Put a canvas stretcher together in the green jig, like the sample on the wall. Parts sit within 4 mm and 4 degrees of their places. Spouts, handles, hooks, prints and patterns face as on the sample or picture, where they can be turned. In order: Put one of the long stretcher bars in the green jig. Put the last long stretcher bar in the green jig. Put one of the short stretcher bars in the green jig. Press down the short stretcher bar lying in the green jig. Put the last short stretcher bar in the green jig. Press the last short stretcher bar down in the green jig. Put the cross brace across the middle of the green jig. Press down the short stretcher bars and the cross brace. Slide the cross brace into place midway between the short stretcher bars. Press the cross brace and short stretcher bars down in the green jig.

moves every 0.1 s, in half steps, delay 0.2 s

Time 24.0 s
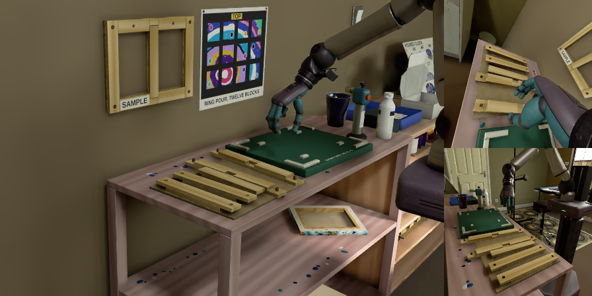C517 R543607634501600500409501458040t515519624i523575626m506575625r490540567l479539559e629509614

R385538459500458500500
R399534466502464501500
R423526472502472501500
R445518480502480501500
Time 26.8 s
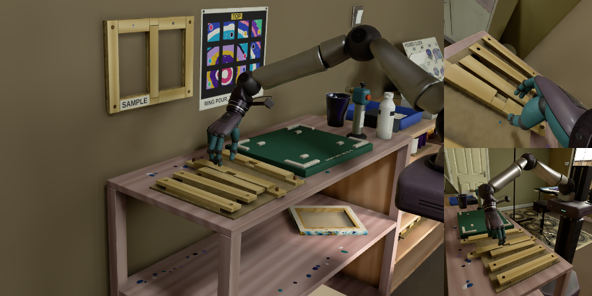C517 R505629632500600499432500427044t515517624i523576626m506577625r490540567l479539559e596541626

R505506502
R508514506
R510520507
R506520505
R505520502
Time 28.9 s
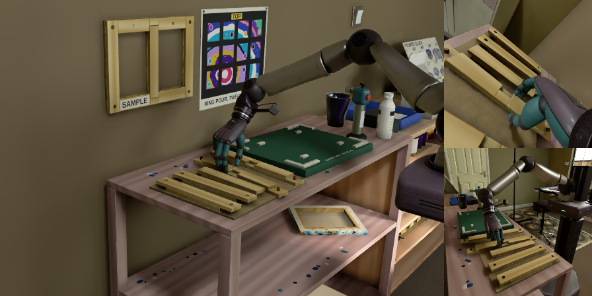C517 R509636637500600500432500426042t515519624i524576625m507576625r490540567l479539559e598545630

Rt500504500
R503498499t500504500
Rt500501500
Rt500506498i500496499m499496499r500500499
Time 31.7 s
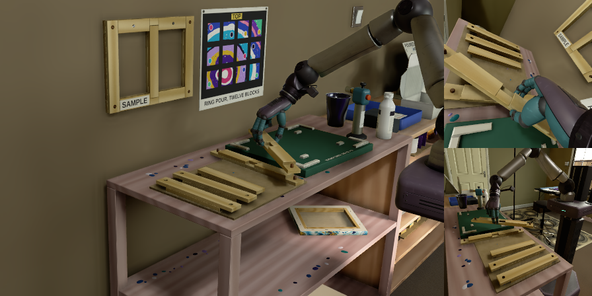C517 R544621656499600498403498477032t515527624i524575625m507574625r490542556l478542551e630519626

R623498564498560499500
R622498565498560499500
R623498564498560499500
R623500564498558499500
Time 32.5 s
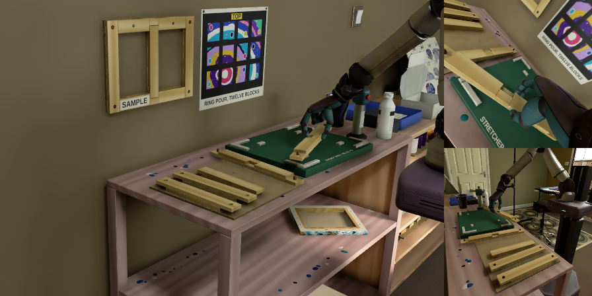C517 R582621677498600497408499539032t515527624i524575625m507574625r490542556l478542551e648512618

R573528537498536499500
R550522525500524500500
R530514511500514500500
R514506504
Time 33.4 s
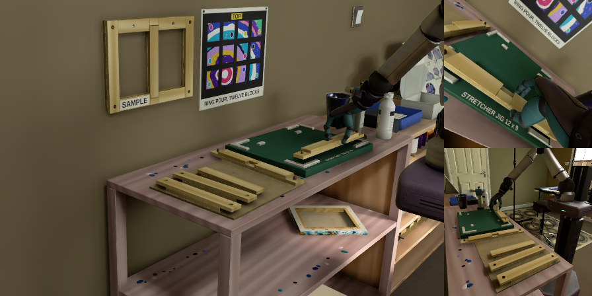C517 R599627686497600497424500564032t515527624i524575625m507574625r490542556l478542551e654513619

R500496496t504525492r500501499
hold
hold
R499498497
hold
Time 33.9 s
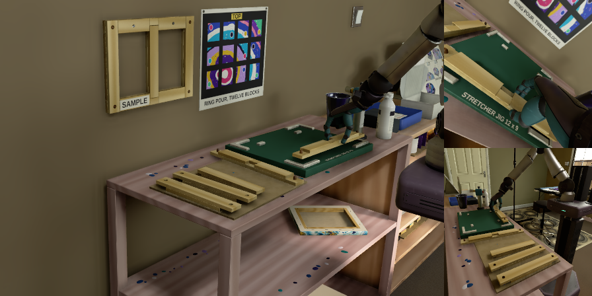C517 R599627686497600497423500564032t516527624i524575625m507573625r490543556l478542551e654513619

hold
R503512499500498500500
R504524500499494502500
R504528502
R502522501
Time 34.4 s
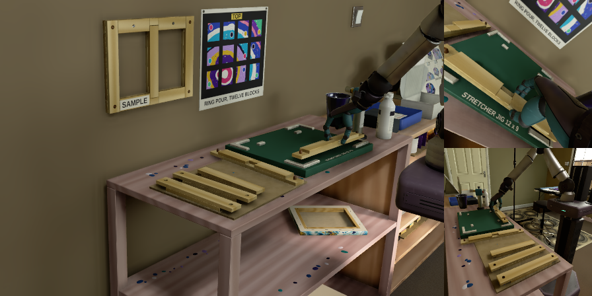C517 R599629686497600496423500564032t516527624i524575625m507573625r490543556l478542551e655514620

R496514498
R494508495
R497508497
R503508497
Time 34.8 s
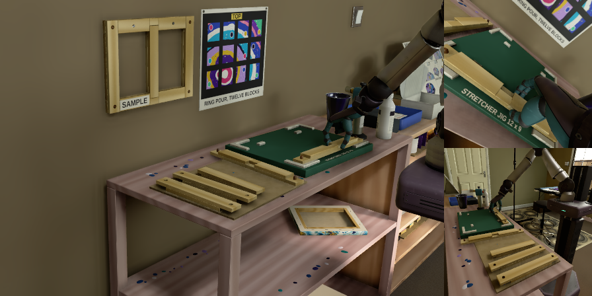C517 R599632687496600496422500562032t516527624i524575625m507573625r490543556l478542551e656517622

hold
hold
R503502497
hold
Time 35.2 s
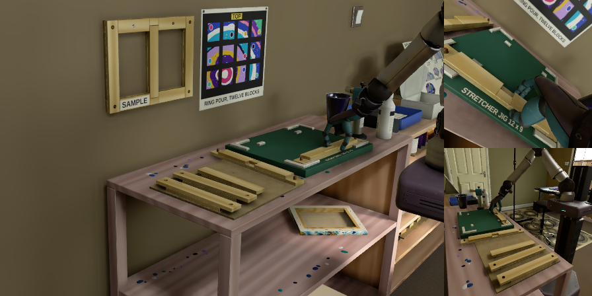C517 R599633687496600496422499562032t516527624i524575625m507573625r490543556l478542551e657517623

hold
R501498498
hold
Rt502525491
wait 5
Rt501518495i499490498m500491498
R502500496t500505499i500497500m500497500
R502502496t500499500i500501500m500501500
Rt500497500i500503500m500503500
Rt500496500i500504500m500504500
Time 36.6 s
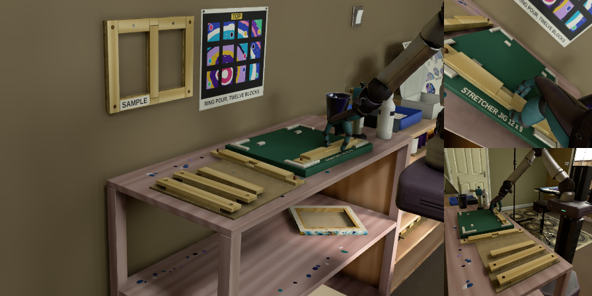C517 R599633687496600496422499562035t516525624i524576625m507574625r490543556l478542551e657517623

R502502496m500503500
Rt500495500i500501500m500501500r500499501l500499501
Rt500495500i500497500m500499500r500499502l500500503
Rr500500505l500499504
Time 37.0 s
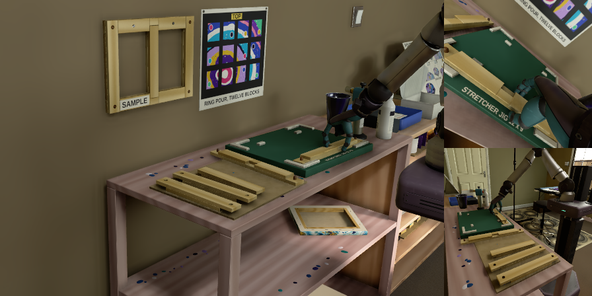C517 R599634686496600496422500562042t515522624i524579625m507578625r490543556l478542551e657518623

Rr500499504
R501492498r500497504
R501476498r500498504l500500502
R498456495501502498500
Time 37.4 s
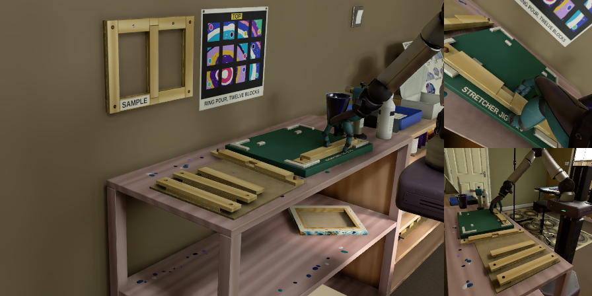C517 R599634686496600496422500562044t515518624i524577625m507577625r490541560l478541555e657518623

R489440491501508498500
R477434483500516500500r500501501l501500501
R458442472500532500500r500501502
R442456463500542500500
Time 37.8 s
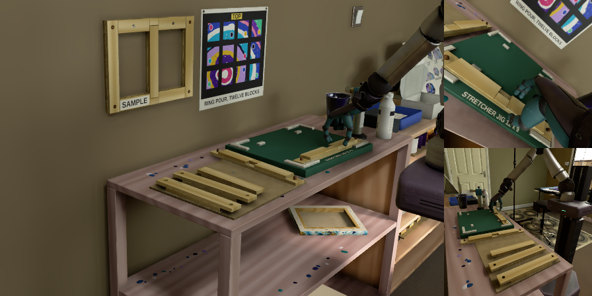C517 R597626686497600496424500565044t515518624i524576625m507577625r490540564l478541557e653512618

R435474458501546498500l500499501
R438486462500546500500r500500501
R442494463500544500500
R446498465500542500500l501500501e379486437
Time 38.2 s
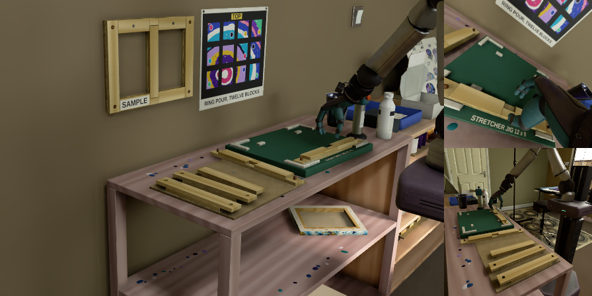C517 R588620680496600497442501582044t515518624i524576625m507577625r490541566l478540558e637504608

R447498466501538498500l501500501e375494431
R448498468501536498500e374504424
R450496469501536498500l500499501e371512416
R448498468498538499500
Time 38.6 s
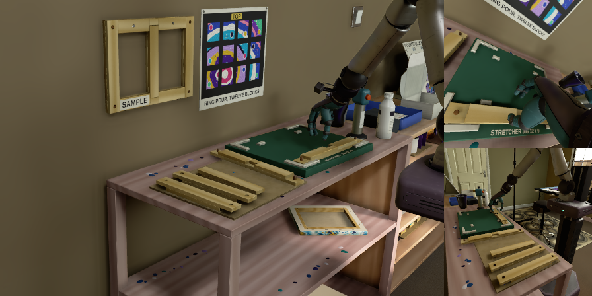C517 R579620674496600497462501593044t515518624i524576625m507577625r490540566l479540559e617503597

R445496467500540500500
R441496465501542498500e368550389
R436496463501546498500e371564381
R426496456502556496500e367590366
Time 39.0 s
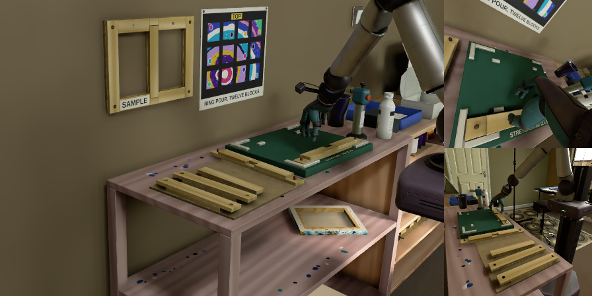C517 R570621669496600497484502599044t515518624i524576625m507577625r490540566l479539560e596508582

R414496448502566496500e367616357
R402494441502572496500e379632363
R396496438503574497500
R396506438502574496500
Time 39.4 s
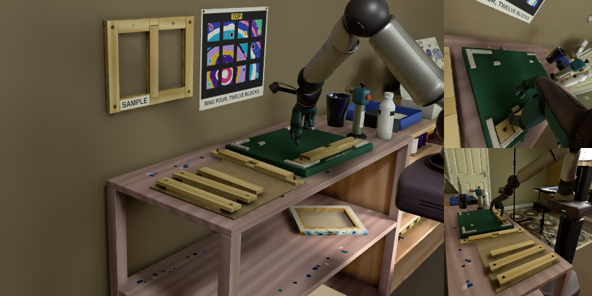C517 R559620663497600498513502599044t515518624i524576625m507577625r490540566l479539560e580518566

R402518441502572496500
R413532446501566498500
R426540454501558498500
R446540465498544499500
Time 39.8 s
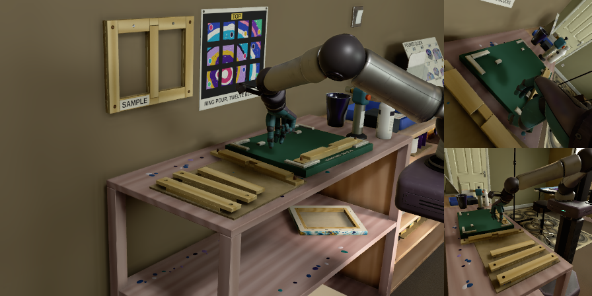C517 R541622653499600500552500585044t515518624i524576625m507577625r490540566l479539560e565540551

R464532477498530499500
R482520487498516499500
hold
R501502498
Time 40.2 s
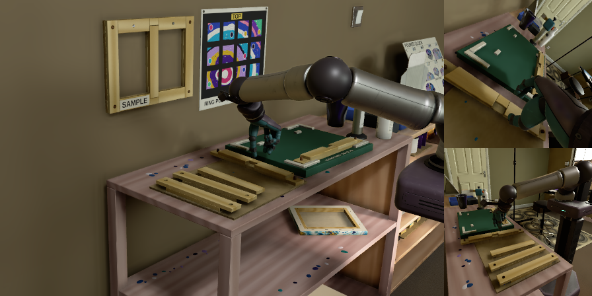C517 R532628647500600501571500570044t515518624i524576625m507577625r490540566l479539560e560553552

hold
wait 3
R505498502
hold
R505498504
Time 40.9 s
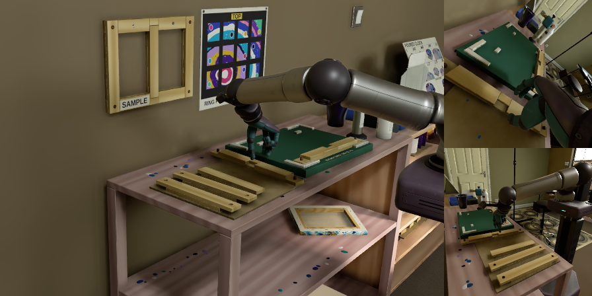C517 R531629647500600500572500569044t515518624i524576625m507577625r490540566l479539560e559554553

hold
hold
hold
R507516499
R508532497
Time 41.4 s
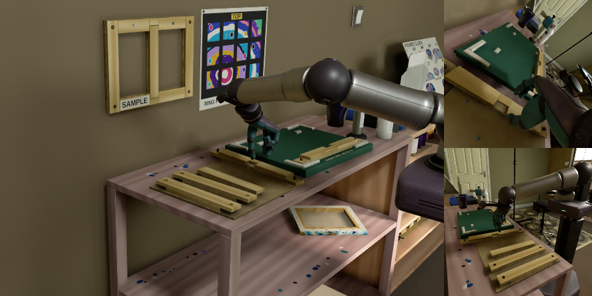C517 R531629647500600500572500569044t515518624i524576625m507577625r490540566l479539560e559554553

R507544499
R504544500t500504500i500495500m500495500
R504534500500502500500
R503522499t500504500i500495500m500495500
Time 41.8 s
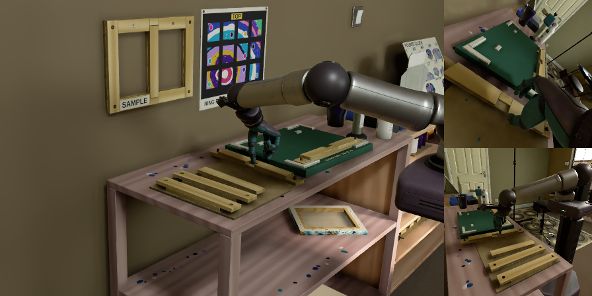C517 R532633647500600500572500569044t515518624i524576625m507577625r490540566l479539560e559556553

Rt500503500i500495500m500495500
Rt500498500i500499500m500498500
Rt500509499i499496499m499496499r500500499l500500499
Rt501520496i499491498m499492497r500500497l501500497
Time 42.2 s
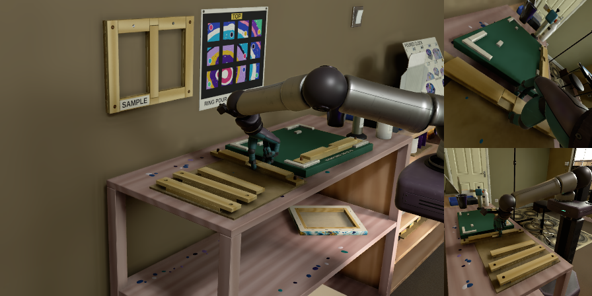C517 R532637647501600500573499568036t515520624i524571626m507571625r490540566l479539560e558558554

R503502499t502527493i498487497m499489496
Rr500500497l501501497
R504486500t503527492i498485496m500487496r500500497l501501497
R504456500r500500497
R504430506499496502500r500500497l500500498e509470495
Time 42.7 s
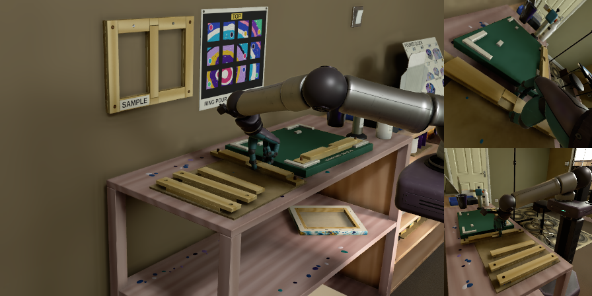C517 R532637647501600500573499569032t515523624i523570625m506570625r490540563l479539557e558558554

R507414518499490502500e514456498
R514422537500478500500t502527492r500501497l500500498e515454507
R520438559500466500500e513454519
R527460582500452500500
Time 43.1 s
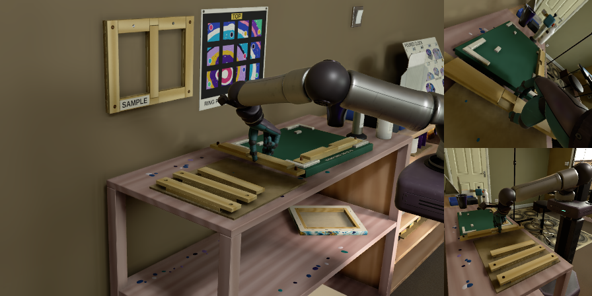C517 R532629648500600500571500570032t515523624i523570625m507570625r490540560l479540554e559554553

R530478599499442502500r500501498l500501499
R535490612499434502500
R536496617501430503500
R537498619501430503500r499501499l500501499
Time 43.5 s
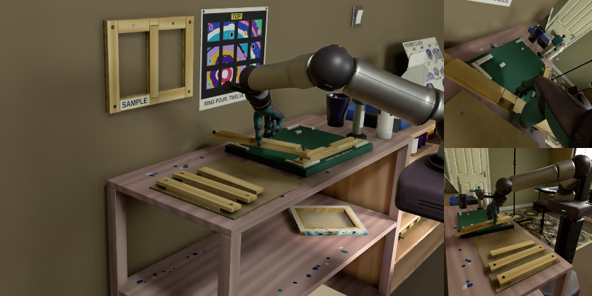C517 R536621660500600499553501585032t515523624i523570625m507570625r490541558l479540552e562546558

R537498619501430503500
R537498619501430503500
R537498619501428503500
R534496620503428503500
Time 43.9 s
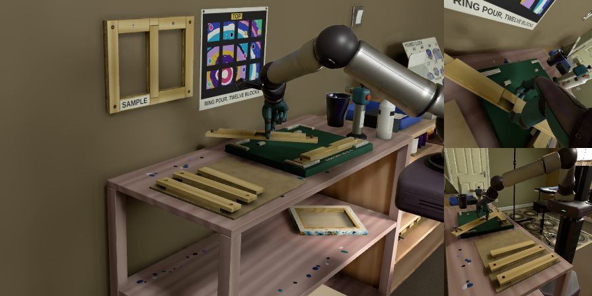C517 R542621681500600498511502599032t515523624i523570625m507570625r490542556l478542551e570533580

R534494620502428505500
R536496621502430505500
R536502621502430505500
R534510616502434505500
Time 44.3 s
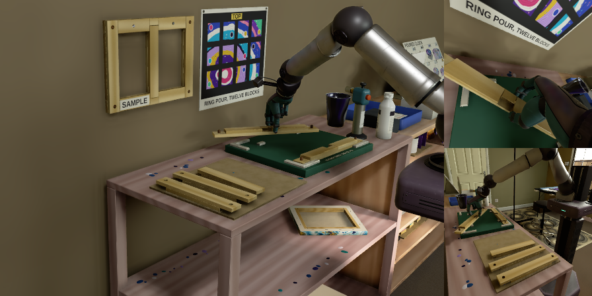C517 R547621700500600498470502596032t515523624i523570625m507570625r490542556l478542551e588526607

R531520606502440505500e600572630
R525524586500450504500
R519524561500464504500
R512516536500476504500
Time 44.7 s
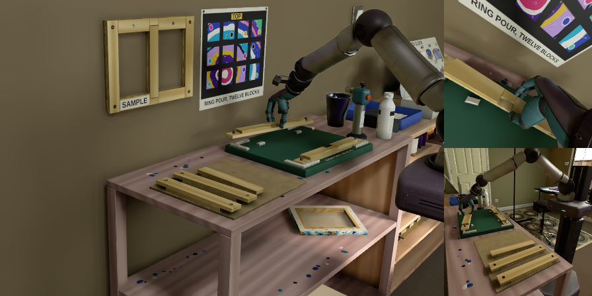C517 R552624719500600498438501579032t515523624i523570625m507570625r490542556l478542551e605536629

R508508517
hold
hold
hold
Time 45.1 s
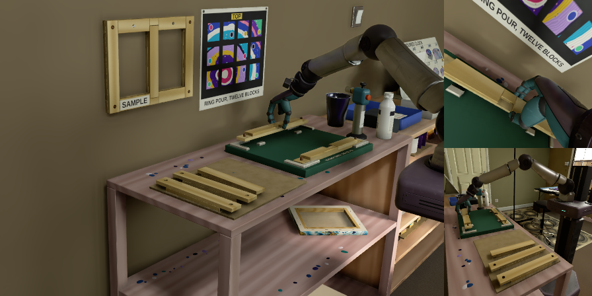C517 R554627726498600498428500569032t515523624i523570625m507570625r490542556l478542551e609541634

hold
hold
R500498496
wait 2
R500498496
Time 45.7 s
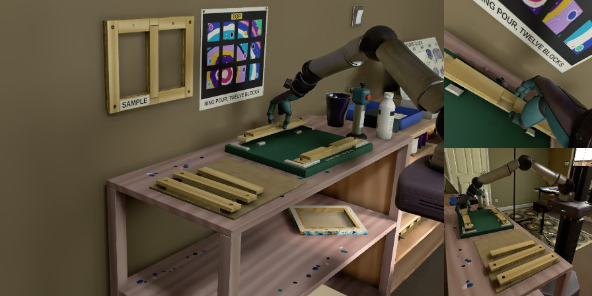C517 R554627726498600498428500569032t515523624i523570625m507570625r490542556l478542551e609542634

hold
hold
Rt503527492i499487497
hold
R503506497501502498500
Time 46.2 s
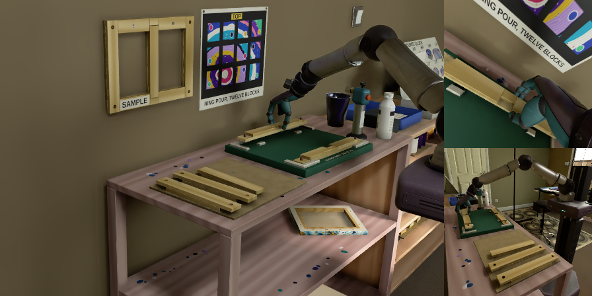C517 R554627725498600498428500569032t515523624i523570625m507570625r490542556l478542551e609541634

R503516497
R503520499503502499500
R500520500
R499514497
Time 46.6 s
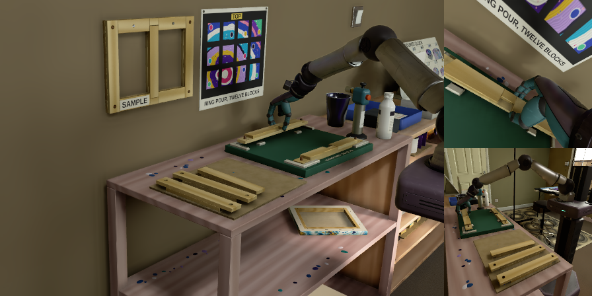C517 R554629725499600498428500570032t515523624i524570626m507570625r490542556l478542551e609542634

R499510493
R498508495
R500508500
hold
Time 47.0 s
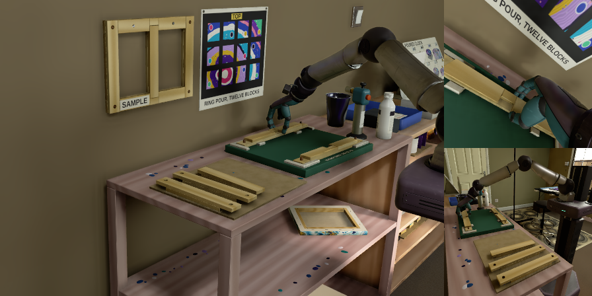C517 R554631725499600499429500570032t515523624i524570626m507570625r490542556l478542551e609543635

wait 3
R501500498t502514497i499493498m499493498
Rt500501500i500499500m500499500
Rt500498500i500502500m500502500
Rt500496500i500504500m500504500
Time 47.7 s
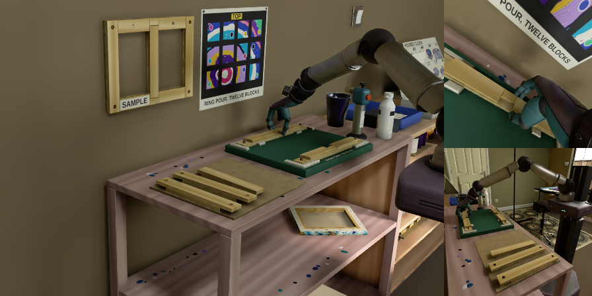C517 R554632726498600499429499570034t515521625i524570626m507571625r490542556l478542551e608544635

Rt500495500i500507500m500506500r500499502l500499501
Rm500505500r501497503l501497503
Rt500498500i500503500r500498506l501498505
Rr500499504
Rt500501500r500500503l500500502
